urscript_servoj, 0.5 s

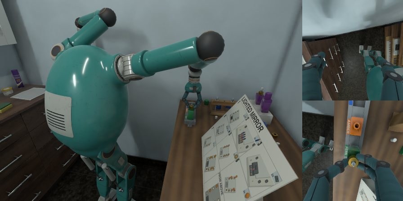R joints 79 116 -88 128 96 -63 93, 293 -446 110, 0 0 -100, 42 -91 0, 16, tips 0 -17 145, 12 16 146, -12 16 146. L joints 154 -9 114 132 -127 -82 7, 283 330 319, 0 0 -100, 0 -100 0, 126, tips 0 75 145, 12 -74 147, -12 -74 147. Torso joints 466. Base. Camera -540 -643 559, 78 44 -45, 48 -88 -3
servoj([1.3859, 2.0317, -1.5336, 2.2281, 1.6762, -1.1039, 1.6247]) # right
rq_move(223) # right
set_thumb([0.000, -0.017, 0.145]) # right
set_index([0.012, 0.016, 0.146]) # right
set_middle([-0.012, 0.016, 0.146]) # right
servoj([2.6957, -0.1618, 1.9967, 2.3016, -2.2137, -1.4294, 0.1227]) # left
rq_move(0) # left
set_thumb([0.000, 0.075, 0.145]) # left
set_index([0.012, -0.074, 0.147]) # left
set_middle([-0.012, -0.074, 0.147]) # left
set_torso([0.466])
set_base([0.000, 0.000, 0.0000])

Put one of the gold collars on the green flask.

servoj([1.3367, 2.0223, -1.4831, 2.2237, 1.6813, -1.1036, 2.5306]) # right
rq_move(253) # right
set_thumb([0.000, -0.004, 0.140]) # right
set_index([0.012, 0.007, 0.143]) # right
set_middle([-0.012, 0.005, 0.142]) # right
set_base([0.000, 0.000, -0.0002])
